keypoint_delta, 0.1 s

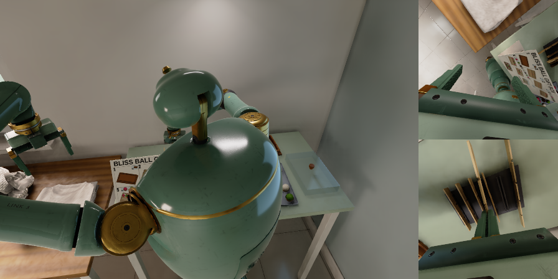R -203 803 960, 0 100 0, -100 0 1, 2. L -503 458 516, 0 100 0, 69 0 72, 110. Base. Camera 891, -2 61 79, 100 3 0

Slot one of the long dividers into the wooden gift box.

R542499513496501495505501501 L500500500
